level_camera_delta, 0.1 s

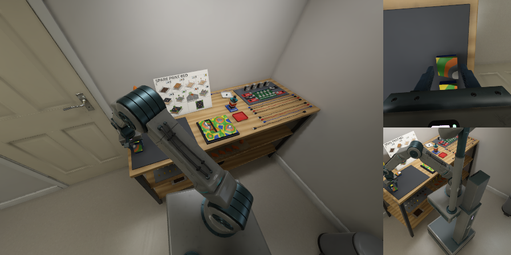R -333 664 423, 1 100 1, -93 1 -37, 55. Base. Camera 715, 0 75 66, 100 0 0

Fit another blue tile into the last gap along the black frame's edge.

R501505499500501500500 B500500500
